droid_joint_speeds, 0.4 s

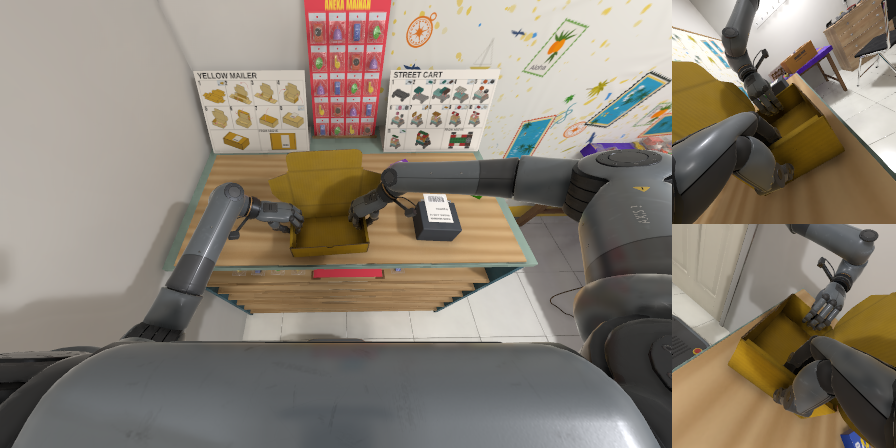R joints 68 52 -92 94 116 -38 -62, 509 -88 46, 0 -2 -100, -10 99 -2, 3, tips 16 36 123, 24 56 124, 6 56 123, -13 56 119. L joints 7 24 -10 99 72 -79 -66, 488 142 48, 2 -26 -96, -16 95 -26, 4, tips 17 -37 121, 24 -57 123, 6 -59 123, -14 -62 120. Torso joints 775. Base. Head 0 58. Camera 118 1 676, 53 0 -85, 0 -100 0

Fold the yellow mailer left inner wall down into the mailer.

[0.00, 0.00, 0.00, -0.01, 0.00, 0.00, 0.00, 1.00, 0.000, 0.000, 0.000, 0.000, 0.000, 0.000, 0.000, 0.000, 0.000, 0.000, 0.000, 0.000, 0.13, 0.07, -0.34, 0.13, -0.56, -0.07, 0.46, 0.99, 0.000, -0.008, -0.004, 0.000, 0.000, 0.000, 0.000, 0.000, 0.000, 0.001, 0.007, 0.001, 0.000, 0.000, 0.000, 0.000, 0.00, 0.00]
